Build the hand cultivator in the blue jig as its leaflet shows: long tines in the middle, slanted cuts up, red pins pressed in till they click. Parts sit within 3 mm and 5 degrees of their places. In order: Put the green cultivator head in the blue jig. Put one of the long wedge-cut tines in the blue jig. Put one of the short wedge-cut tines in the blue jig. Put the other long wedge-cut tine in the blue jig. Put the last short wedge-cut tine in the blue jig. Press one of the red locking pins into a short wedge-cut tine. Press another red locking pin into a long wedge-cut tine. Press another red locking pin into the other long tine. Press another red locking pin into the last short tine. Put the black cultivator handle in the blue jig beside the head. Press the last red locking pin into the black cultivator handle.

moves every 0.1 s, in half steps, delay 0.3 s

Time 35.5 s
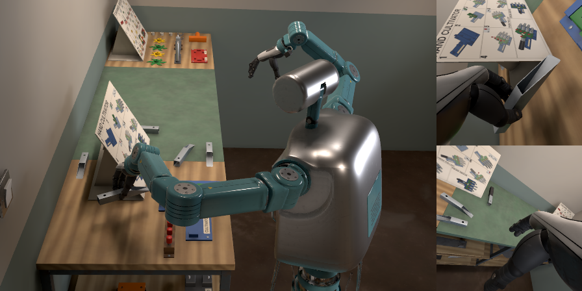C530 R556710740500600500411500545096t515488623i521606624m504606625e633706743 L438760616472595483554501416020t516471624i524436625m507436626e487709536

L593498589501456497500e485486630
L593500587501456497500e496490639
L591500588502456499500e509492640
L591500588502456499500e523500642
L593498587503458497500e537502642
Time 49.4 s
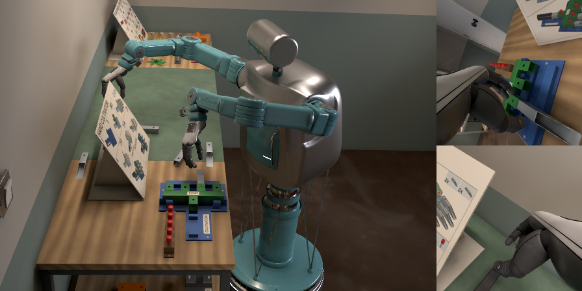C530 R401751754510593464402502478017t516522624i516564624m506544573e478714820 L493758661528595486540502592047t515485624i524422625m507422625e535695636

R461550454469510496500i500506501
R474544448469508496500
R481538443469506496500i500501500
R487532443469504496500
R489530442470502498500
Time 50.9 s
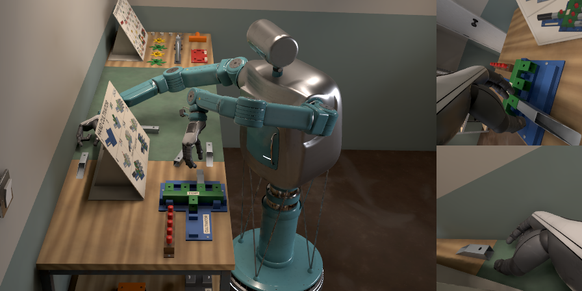C530 R385778715512544411401504489024t515520625i515574626m506544574e466740794 L493758661528595486540502592047t515485624i524422625m507422625e535695636

hold
hold
R499502485
R499506471
R499510460
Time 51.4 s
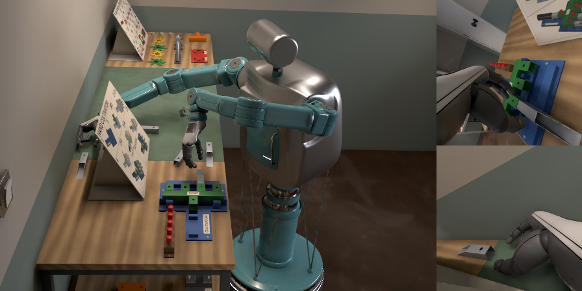C530 R385778715511544411401504489024t515520625i515574626m506544574e466741794 L493758661528595486540502592047t515485624i524422625m507422625e535695636

R501510458500502500500
R501508460
R500506462
R501506466
R501504472
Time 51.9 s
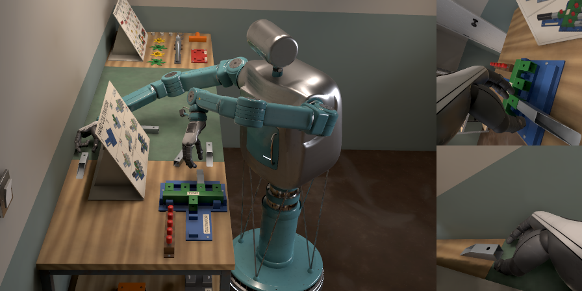C530 R385780706511544411401504490024t515520625i515574626m506544574e464742787 L493758661528595486540502592047t515485624i524422625m507422625e535695636

R501502485
hold
R500500500
hold
Rt500504500i500497500
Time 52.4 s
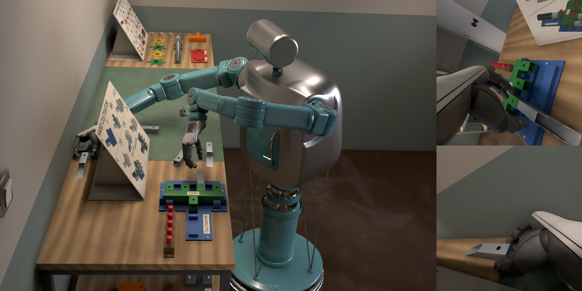C530 R385781700511544411401504490024t515520625i515574626m506544574e464743783 L493758661528595486540502592047t515485624i524422625m507422625e535695636

Rt500506500i500494500
Rt500506500
Rt500505500i500494500
Rt500505500i500494500
Rt500505500i500494500
Rt500502500i500494500
Rt501506498i501493498
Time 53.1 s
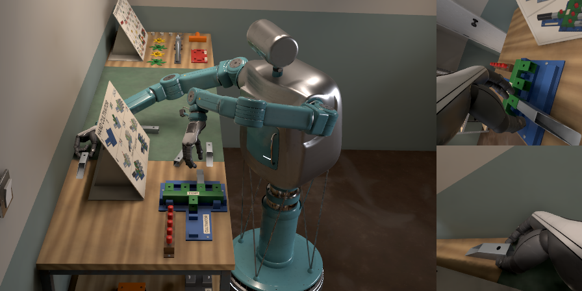C530 R385781700511544411401504490013t515527625i515566626m506544574e464743783 L493758661528595486540502592047t515485624i524422625m507422625e535695636

Rt501513496i502487496m500500497
Rt502520493i503482493
Rm500500497
Rt502520494i503482494m500500497
R499500503m500500497
R501500521502500499500m500500497
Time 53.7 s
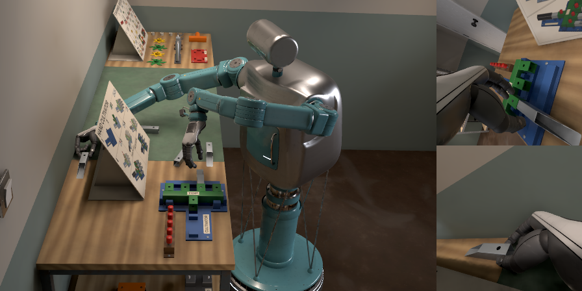C530 R385781700511544411401504490010t515529624i515563625m506544572e464743783 L493758661528595486540502592047t515485624i524422625m507422625e535695636

R501498542
R500498561503500501500i503481493m500500497
R500498570504500501500
R500496574506500500500
R499496578509500501500t501518494m500500497
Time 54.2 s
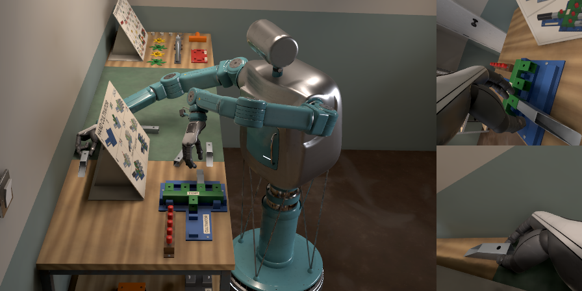C530 R385781706511545411401504490009t515530624i516564626m506544568e465742788 L493758661528595486540502592047t515485624i524422625m507422625e535695636

R499496585511500501500
R498498589513502500500
R496498590515502501500
R496496590515502501500
R499498591515502501500
